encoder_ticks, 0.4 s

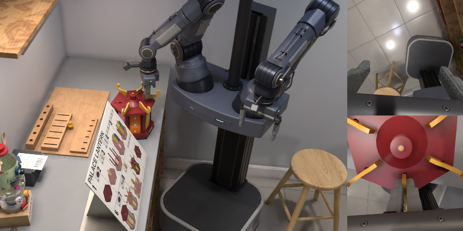R joints -67 49 -93 140 47 43 -16, 273 -243 176, 0 0 -100, -68 -73 0, 5. L joints 2 -1 0 114 -22 67 7, 344 285 310, 0 0 -100, 0 -100 0, 110. Torso joints 586. Base. Camera 1508 696 1292, -66 -43 -62, -58 82 5
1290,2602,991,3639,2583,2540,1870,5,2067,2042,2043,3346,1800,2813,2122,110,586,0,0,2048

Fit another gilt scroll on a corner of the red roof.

1302,2597,1001,3642,2589,2528,1860,0,2067,2042,2043,3346,1800,2814,2123,110,585,0,0,2048
